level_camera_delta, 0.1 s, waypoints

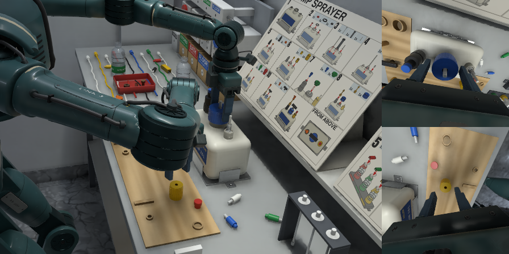R 11 608 829, 0 100 0, -74 0 -68, 44. L 116 531 1008, 0 100 1, 34 1 -94, 70. Base. Camera 689, 4 50 86, 100 -7 0

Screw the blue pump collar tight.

R500500500500500500500 L500500500500419500500 B499500500
